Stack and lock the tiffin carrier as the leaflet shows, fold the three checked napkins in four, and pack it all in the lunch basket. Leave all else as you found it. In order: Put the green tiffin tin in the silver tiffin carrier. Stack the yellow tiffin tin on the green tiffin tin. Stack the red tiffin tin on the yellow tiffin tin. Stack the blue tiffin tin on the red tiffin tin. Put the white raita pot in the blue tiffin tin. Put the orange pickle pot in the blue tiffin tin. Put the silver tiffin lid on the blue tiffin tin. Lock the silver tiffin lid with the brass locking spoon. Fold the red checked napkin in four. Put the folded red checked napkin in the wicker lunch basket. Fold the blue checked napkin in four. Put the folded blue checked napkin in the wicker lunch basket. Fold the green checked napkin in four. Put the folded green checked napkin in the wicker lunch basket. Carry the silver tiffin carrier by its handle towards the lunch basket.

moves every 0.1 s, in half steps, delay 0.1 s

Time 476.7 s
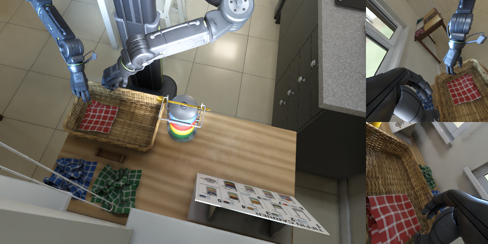C565 R405731389489599488530491405034t513516604i520562605m506563605r492534556l482533550e359670475 L451680369500600500599500512028t512481604i520440606m505440605r492466555l482467550e541625399

hold
hold
B500495500
B501484500
B502469500
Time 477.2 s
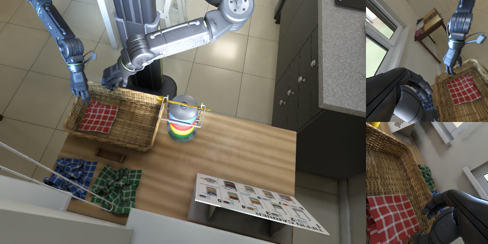C565 R404731389488599487530491405034t513516604i520562605m506563605r492534556l482533550e356670475 L450680370500600500599500512028t512481604i520440606m505440605r492466555l482467550e538625399

B503458501
B503453501
B503455500
B502464500
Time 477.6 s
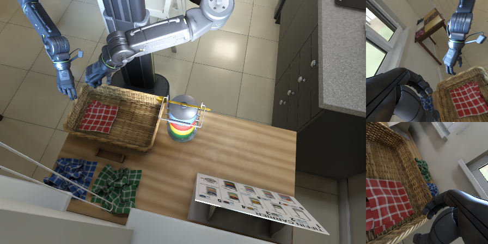C565 R388731391489599487530491405034t513516604i520562605m506563605r492534556l482533550e342670478 L434680372500600500599500512028t512481604i520440606m505440605r492466555l482467550e524625401

B501480500
hold
hold
hold
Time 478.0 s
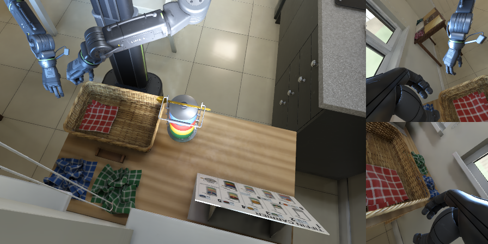C565 R378731393489599487530491405034t513516604i520562605m506563605r492534556l482533550e333670479 L424680374501600500599500512028t512481604i520440606m505440605r492466555l482467550e515625404

hold
hold
hold
hold
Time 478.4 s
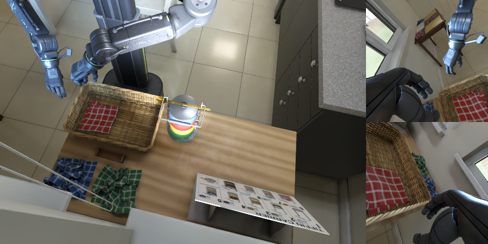C565 R379731393489599487530491405034t513516604i520562605m506563605r492534556l482533550e333670479 L425680374500600500599500512028t512481604i520440606m505440605r492466555l482467550e515625403

hold
hold
R502486491501500498500 L499504492500496500500
R502472479503502497500 L492508478500492500500
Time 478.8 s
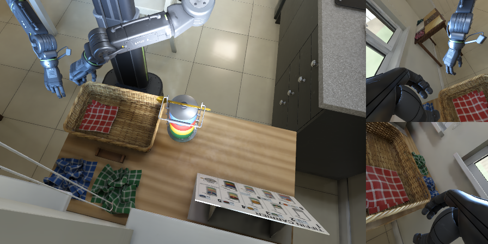C565 R379731393489599487530491405034t513516604i520562605m506563605r492534556l482533550e333670479 L424680374500600500599500512028t512481604i520440606m505440605r492466555l482467550e515625404

R504454461505502494500 L488514461500486500500
R508442447508504491500 L487520450499482502500
R510436435508504491500 L487524442499478502500
R509438427506504490500t500501500m500499500 L486526439499478502500
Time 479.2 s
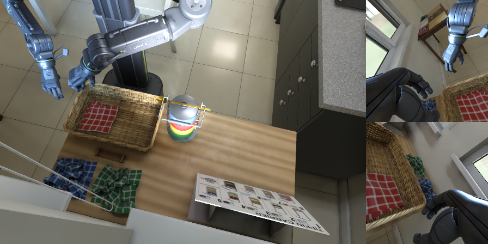C565 R380725387492599490528493404034t513516604i520562605m506563605r492534556l482533550e332670473 L423682368500600500598500519028t512481604i520440606m505440605r492466555l482467550e512627402

R506446421505504491500 L488526437499478502500
R502454418502506494500 L486526439497478500500t500499500m500501500
R501462415503506497500i500499500 L485526437497476500500
R500466413501506498500i500500501 L485526437497476503500
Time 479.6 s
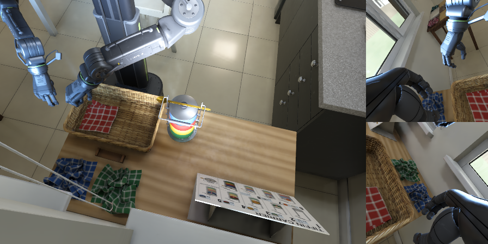C565 R381715374497600494525495403033t513517604i520562605m505562605r492534556l482533550e334668461 L421687357499600500595501532028t512481604i520440606m505440605r492466555l482467550e507630399

R500470411500504497500t500505499i500498499m500497499r500500499 L485526437497476503500
R500472411500504497500t500502500i500498500m500498500r499500500 L485526437499476502500i500501500
R498472409500506497500t500504500i500497500m500498500 L485526437497476500500
R498472409t500500501i500499500 L485526437497476500500
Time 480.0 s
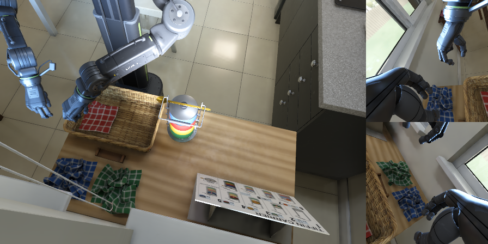C565 R381710358498600495523496403028t513520604i520560605m505560605r492534555l482533550e339665448 L418692345498600500589502545027t512480604i520441606m505441605r492466555l482467550e500633397

R498470409500506497500t500499500 L485526437497478500500
R500470411t499500500i500499500 L485524437499478502500
R500470411500506497500 L486524439497478503500e445506482
R498472415i500501500 L487524442496478502500
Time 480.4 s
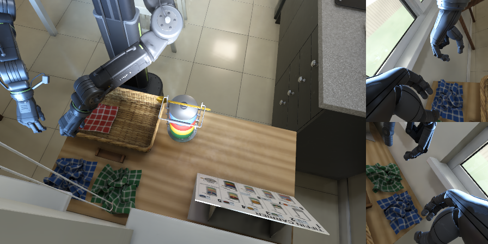C565 R381706342499600496519496402027t513520604i520559605m505559605r491534556l482533550e345659435 L416697334498600499583502556026t512480604i520441606m505441605r492466555l482467550e491636394

R497476426501504498500i500499500 L489520451497480500500
R498482443500504500500i500499500 L490514463497484500500
R499488467t501500500i500499500 L494508479
L496502492
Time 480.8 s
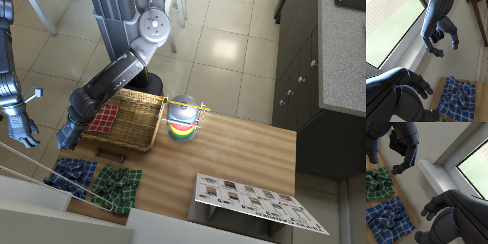C565 R381702327500600497517497401026t512520604i520558605m505559605r491534556l482533550e353649421 L414701323497600498575503566026t512480604i520441606m505441605r492466555l482467550e482637391

hold
R499496504
hold
hold
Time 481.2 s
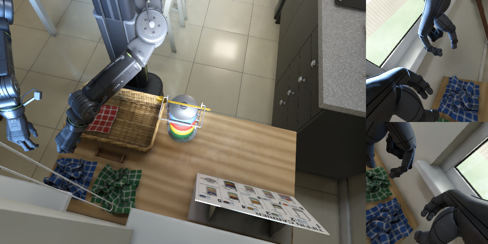C565 R381701326500600497516497401026t513520604i520558605m505559605r491534556l482533550e354648421 L414701323497600498574504567026t512480604i520441606m505441605r492466555l482467550e481637391

Le495486490
Le496472483
Le497462479
Le494460479
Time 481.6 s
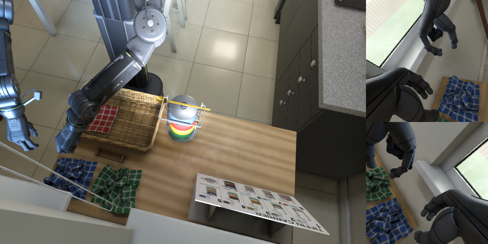C565 R381701326500600497516497401026t513520604i520558605m505559605r491534556l482533550e354648421 L414701322497600498574504567026t512480604i520441606m505441605r492466555l482467550e481635390

Le493462481
hold
hold
hold
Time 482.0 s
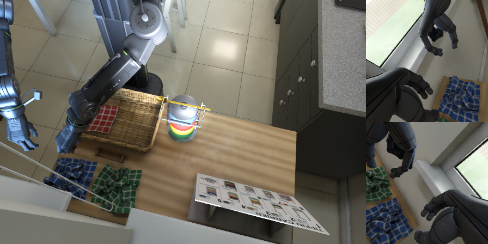C565 R381701326500600497516497401026t513520604i520558605m505559605r491534556l482533550e354648421 L414701322497600497574504567026t512480604i520441606m505441605r492466555l482467550e481629387

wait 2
R499502504 L499502504
R499512504e500506494 L499512504e494516500
R499524504e500520494 L499524504e494530500
R499536502e500534494 L499538504e496542499
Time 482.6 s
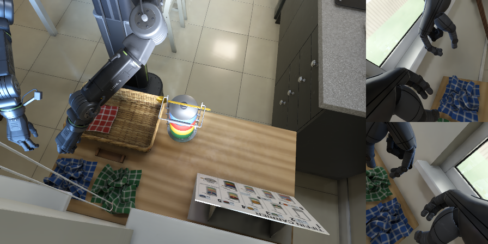C565 R381702326500600497516497401026t513520604i520558605m505559605r491534556l482533550e354649421 L414702322497600498574504567026t512480604i520441606m505441605r492466555l482467550e481629387

R499548502e504544495 L500548503e493552499
R500560503e507548495 L500558503e492558501
R499562504e508550496 L499560504e489562501
R499558504e505548497 L499556504e492558501
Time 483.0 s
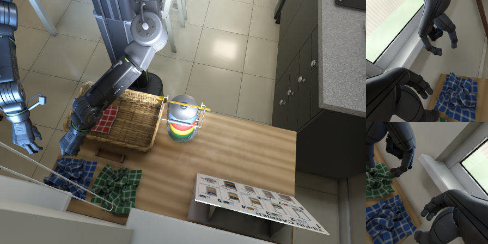C565 R381710326500600497516497401026t513520604i520558605m505559605r491534556l482533550e354656421 L414710322497600498574504567026t512480604i520441606m505441605r492466555l482467550e481637387

R499552504e504548495 L499552504e493556499
R499550504e503548497 L499550504e493554499
R499546504e503548497 L499548504e494552500
R500544503e503546497 L499546504e496550499
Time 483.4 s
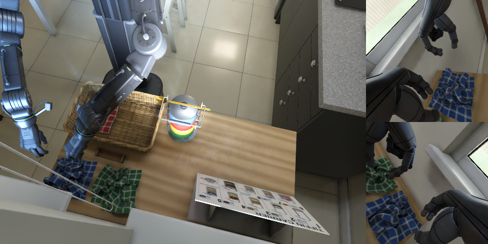C565 R381720326500600497516497401026t513520604i520558605m505559605r491534556l482533550e354665421 L414721322497600498574504567026t512480604i520441606m505441605r492466555l482467550e480647387

R500546503e504546495 L500546503e496552499
R500550503e504548495 L500548503e494554500
R499550504e503548497 L499548504e496554499
R499550504e503548497 L499550504e494554500
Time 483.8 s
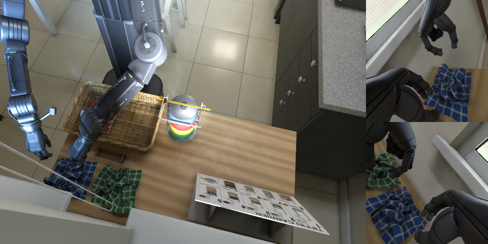C565 R381730326500600497516497401026t513520604i520558605m505559605r491534556l482533550e354676421 L414730322497600498574504567026t512480604i520441606m505441605r492466555l482467550e480658387

R497546503e503548497 L499546504e496550499
R499550502e505548497 L499550504e493554499
R500548503e504548495 L500548503e496554499
R500550503e503548497 L500550503e494554500
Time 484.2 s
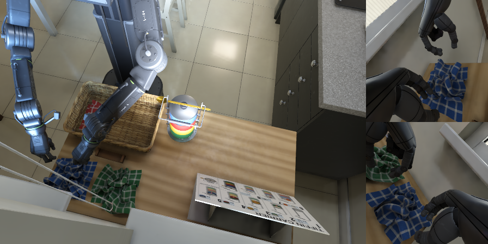C565 R381738326500600497516497401026t513520604i520558605m505559605r491534556l482533550e354683421 L414738323497600498574504567026t512480604i520441606m505441605r492466555l482467550e480664387

R500548503e503548497 L500548503e496552499
R499550504e503550497 L499550504e494554500
R499548504e503548497 L497548503e494554500
R499546504e503548497 L499546504e496552499
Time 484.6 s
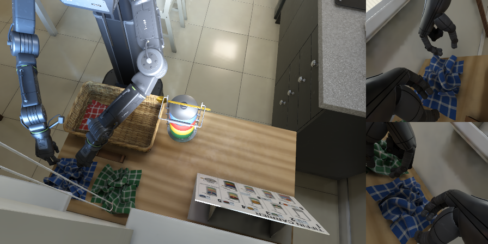C565 R381747326500600497516497401026t513520604i520558605m505559605r491534556l482533550e354692421 L414747322497600498574504567026t512480604i520441606m505441605r492466555l482467550e480673387

R499538502e500546497 L500536503e500546497
R499526502e498538496 L500526503e500534497
Le498520499
R499504504
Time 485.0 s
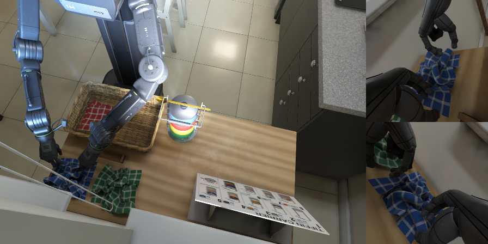C565 R381754326500600497516497401026t513520604i520558605m505559605r491534556l482533550e353701421 L414754322497600498574504567026t512480604i520441606m505441605r492466555l482467550e481681387

hold
L499500504
hold
hold
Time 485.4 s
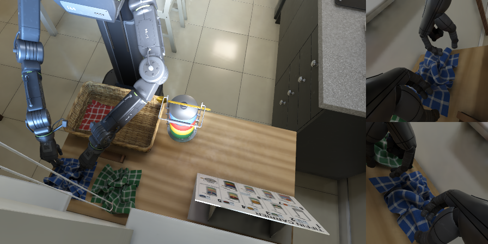C565 R381755326500600497516497401026t513520604i520558605m505559605r491534556l482533550e353702421 L414755323497600498574504567026t512480604i520441606m505441605r492466555l482467550e481682387

R499500504t500501500i500499500m500498500
R498502506498498499500t500504500i500498500 L500500503500498500500
R497504510498496499500t500502500
R494506513498494499500t500502500 L497500503
R494506513498494499500t500506498i500497499m500497499r500500499l500500499 L497500503500498500500
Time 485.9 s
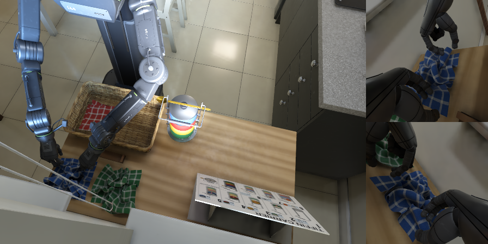C565 R381755326500600496517496402022t513523604i520556605m505557605r491534556l482533550e353702422 L414755322497600498574504568026t512480604i520441606m505441605r492466555l482467550e481682387

R493506515497494497500t500504500i500495500m500495500r501500500l500500501 L497500503
R493506515497494497500l500500501 L499500502500498500500
R493508515498492499500t500501501i500497501m500496501 L499500502500496500500
R494508513497492500500t500503500i500495500m500496500 L499500502
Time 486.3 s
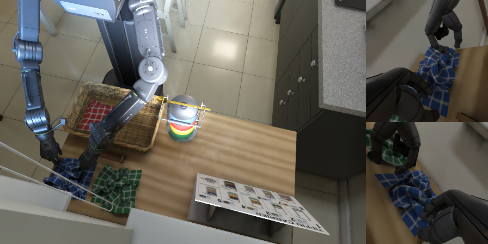C565 R380757329502600495521495402013t513527604i520552605m505553605r492534555l482533550e349705424 L413756322497600498573504568026t512480604i520441606m505441605r492466555l482467550e480682387

R495508512497494500500t500504500i500495500m500495500 L499502502
R497508510498494499500t499504500i500494500m500495500 L499502502498496499500
R498510506498496499500t499504500i500494500m500495500 L499502502
R498512499t500504500i500494499m500495500 L497502503500496500500
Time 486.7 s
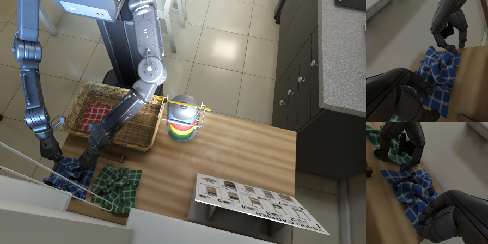C565 R379758330502600494525493403005t513530604i520547606m505548605r492534555l482533551e348706426 L413756322497600498572504570026t512480604i520441606m505441605r492466555l482467550e480683387

R501514493t500504500i500494499m500495500 L499502502500496500500
R502512488t500504500i500495499m500495500 L499502502500496500500
R502512488t500505500m500494500 L499502502500496500500
R502510488t500506500 L499502502500494500500
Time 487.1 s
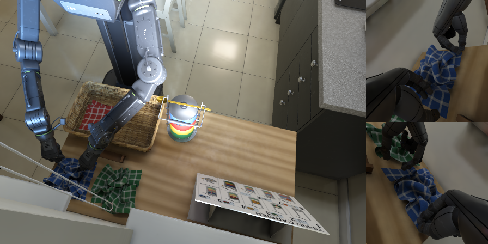C565 R379761329502600493526493404000t512533605i521541605m506542606r492534555l482533551e350705424 L413757322497600498570504571026t512480604i520441606m505441605r492466555l482467550e479683387

R502506488t500508499 L499502502
R501504490t501509497i498497499m499495497l500500499 L499502502500496500500
R501502493t501515495i498495498m499493496r499500498l500500498 L497502503500496500500
R501504496t501516494i497494497m498492495l501500498 L497502503498496499500
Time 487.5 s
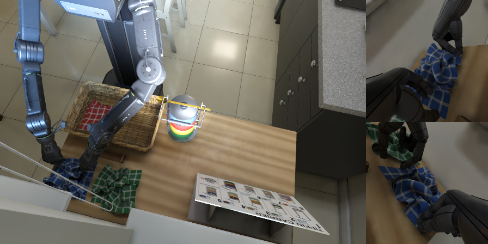C565 R380763326502600494526493404000t512534606i520539605m506541607r492534555l482533550e353702422 L413757321497600498568504573026t512480604i520441606m505441605r492466555l482467550e479683387

R500506500t501516495r500500497l501500498 L499502502498496499500
R500504506l501500498 L497502500500496500500
R499502510r500500498l501500498 L497502500500496500500
R498502514r500500498l500500498 L497502500500494500500
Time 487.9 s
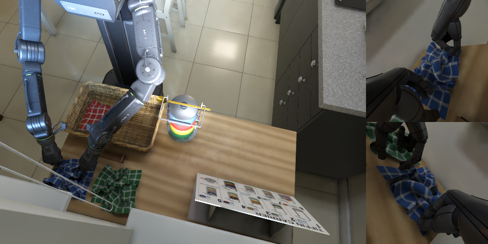C565 R380763325502600493526493404000t511537605i520540605m503539606r492533553l483533548e355701420 L413758321498600497566504575026t512480604i520441606m505441605r492466555l482467550e478684387

R500502518m502494497r500500498l500500498 L499502502
R499502523r500500498l500500498 L499502502500496500500
R499502523r500500498 L499502502500496500500
R499502523r500501498l500501498 L497502500500496500500
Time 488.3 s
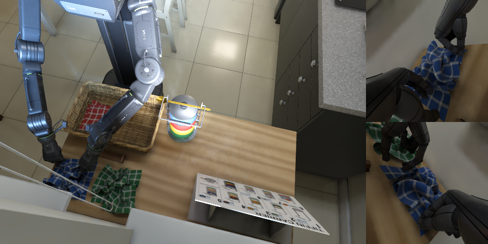C565 R380763327502600493526493404000t512539605i520541605m504538605r492533550l482533545e353704423 L412759321498600498564503577026t512480604i520441606m505441605r492466555l482467550e477684387

R498502521 L497502500498496499500
R498502521 L497502500500496500500
R499502520r499501499l500501499 L499500502500496500500
R499502517 L499500502500496500500
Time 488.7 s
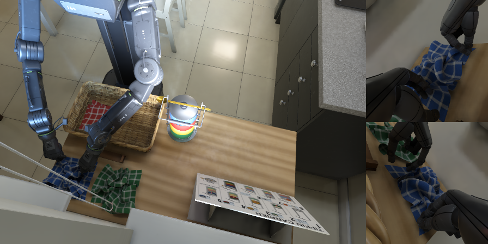C565 R380763331502600493526493404000t513539605i520541605m505538605r492534548l482534544e350706426 L412760321498600497562503578026t512480604i520441606m505441605r492466555l482467550e476685387

R500502516t501511496i498492497 L499502502500496500500
Rt501507497i499495498m500498498r500500501l500500501 L499502502500496500500
R502502504t500502499i499498499m500501499r500500503l500499502 L499502502500496500500
R501500498498498499500t499492500i499505500m500509500r500499507l501498506 L499502502498496499500
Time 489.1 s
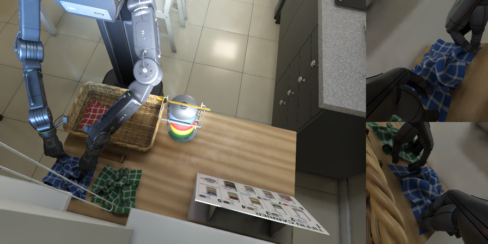C565 R380763333502600493526493404000t513539605i521541605m505538605r491535548l482535543e349708428 L412760320498600498560503580026t512480604i520441606m505441605r492466555l482467550e476685387

R501500496t499496500i499502500m500503500l500499504
R502498494t499491500i499504500m500508501 L499500502500498500500
R502498494498500499500i500502500m500504501r500500502l500500501 L499500502500498500500
R502498494497500500500t499487500i499507500m500508501l500500501 L499500502500498500500
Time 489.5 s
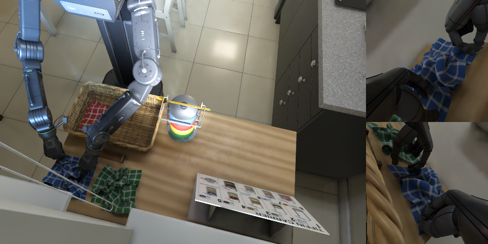C565 R380763332503600493526492404000t513536604i521545605m505544605r491534554l482533548e349707427 L412761320498600497559503581026t512480604i520441606m505441605r492466555l482467550e475686388

R501498496t500492500i500503500m500503500l501500501 L499500502500498500500
R501498496497500500500t500488500i500507500m500507500l501500501 L500500503500498500500
Rt500485499i500509500m500509500 L500500503
R501498498t500486499l500500501 L500500503500498500500
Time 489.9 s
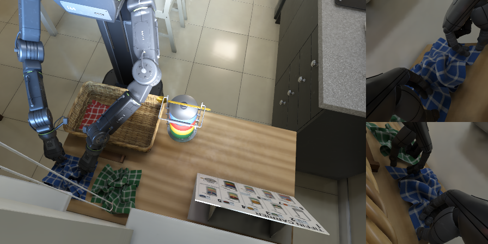C565 R380763330503600491526491404012t512526604i520550605m505550605r491534555l482533549e350707426 L412761320498600498558503582026t512480604i520441606m505441605r492466555l482467550e475686388

Rt500489499
Rt500494500
Rt500502501i500498500m500498500
Rt501510501i499495499m500496499r500500498l500500498
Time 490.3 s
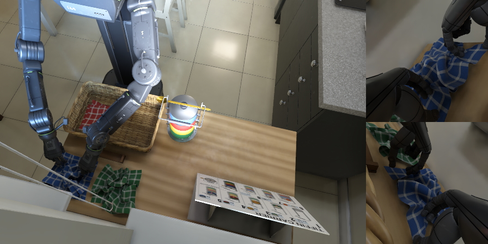C565 R381763330503600491526491404032t512513603i520558605m505558605r491534556l482533550e350706426 L412761320498600498557503582026t512480604i520441606m505441605r492466555l482467550e475686388

Rt501513500i499494499m500495499l501500498
Rt501511499r500500497
Rt500507499i500497499m500496499l501500498
Rt500502500i500498500m500498500r500500498
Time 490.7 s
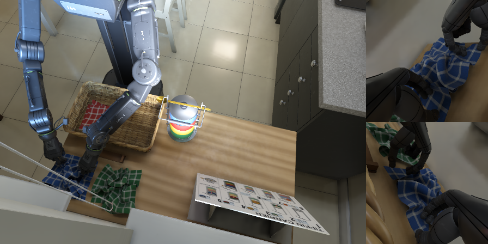C565 R381763330503600491526491404016t513524603i519552604m505553604r491534554l482533548e350706426 L412761320498600498557503582026t512480604i520441606m505441605r492466555l482467550e474686388

Rt500499500r500500498l500500498
Rt499494501i501508501m500508501r500500502l500500503
Rt499496501i501506501m500506501r500500502l500500503 L500500503
R500496503504500501500 L502504504497500500500
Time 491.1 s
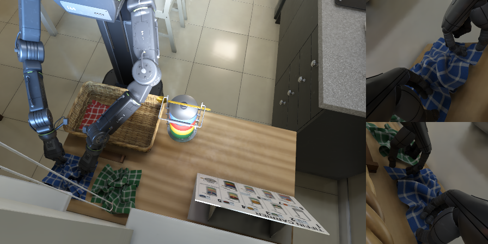C565 R381763330503600491526490404019t513523603i520555605m505555605r492533553l482533548e350706426 L412761320498600498557503582026t512480604i520441606m505441605r492466555l482467550e475686388

R499498502506502502500t500499501r500500502l500500501 L502506504
R500498497509502502500 L502508504
R500500497509500502500 L500508503
L500508503
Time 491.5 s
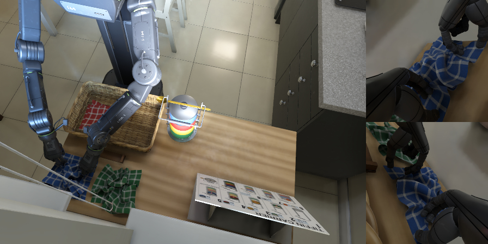C565 R381763329502600495526494404022t513522604i520557605m505557605r492533555l482533550e351705425 L412763320498600497557504582026t512480604i520441606m505441605r492466555l482467550e475687388

R499502502 L499506504
hold
R500504503
Lt501500500
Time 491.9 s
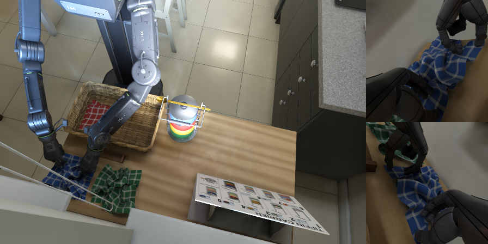C565 R381763329501600497526496404022t513522604i520557605m505557605r492533555l482533550e353704423 L412763320498600496557504582026t512480604i520441606m505441605r492466555l482467550e474688388

Rm501500500
Lt501498500i500502500m500502500
Lt501496499i500503499
Lt501491499i500505499m500504499r500500498l500500498
Lt501490498i500505499m500505499l501500498
Rt500502500i500498500m499498500 Lr500500497
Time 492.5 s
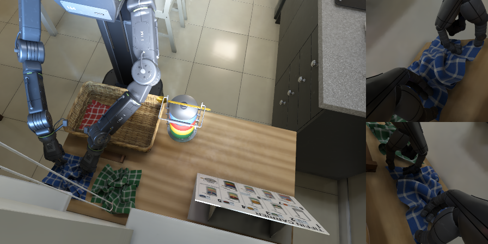C565 R381763329501600497526497404022t513522604i520557605m506557605r492533555l482533550e353703423 L412764320498600497557504582016t513474603i520445605m505444605r492466554l482467549e474688388

Rt500505499 Lt501494498i500504499m500504499l501500498
Rt501509498i499496499m499496499r500500498l500500498 Lt500506502i500498501m500499501r500500502l500500502
Rt501511498i499495499m500496499 Lr500500502l500500501
Rr500500497l501500498 Lt499505502i500499501m500499501r500500503l500500503
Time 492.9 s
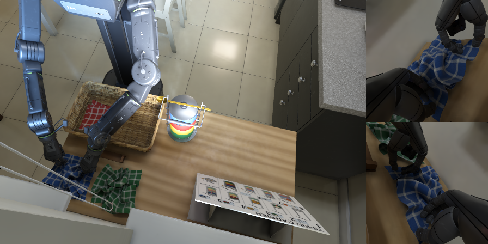C565 R381764329501600497526497404014t513527603i520554605m505553604r492533554l482533549e353704423 L412764320498600497557504582011t513471603i520447605m505447605r492466554l482467548e474688388

Rt500505499m500497499l501501498 Lt500499500m500502500r500500501l500500501
Rt500504499i500497499m500497499r500500498 Lt500494499i500504499m500504499r500500499l500500499
Rr500500498l500500498 Lt500502501i500501500m500501500r500500501l500500501
Ri500498500m500498500r500500498l500500498 Lt500501501i500502500m500501500r500500501l500500501
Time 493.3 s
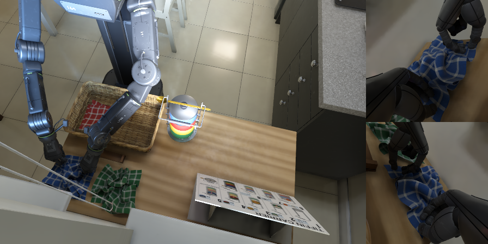C565 R381764329501600497526496404003t514534602i519549604m505550603r492533552l482534546e353704423 L412764320498600497557504582008t513470603i520449605m505449605r492466555l482467549e474688388

Rm500498500r500500498 Lt500499500m500501500r500500501l500500501
R499498502t500502500i500499500r500500498l500500498 Lt500500501m500501500
Ri500498500m500498500r500501498l500501498 Lt500499500
Rt500502500 Lt500495498i500503499m500502499r500500498l500500499
